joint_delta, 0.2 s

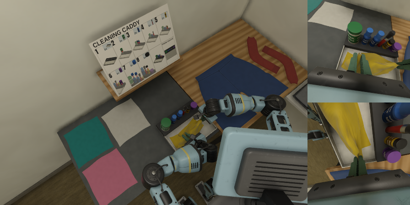R joints 97 50 -81 109 77 -89 -31, 473 -244 107, 1 -1 -100, 100 -1 1, 2. L joints 108 0 -102 109 35 -99 111, 457 -71 148, 72 1 -69, 0 -100 -1, 11. Torso joints 416. Base. Camera 369 233 1210, 32 -24 -92, -60 -80 0

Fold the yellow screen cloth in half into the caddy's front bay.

R498501499503498502502498 L497501499501499500502494 B500500500
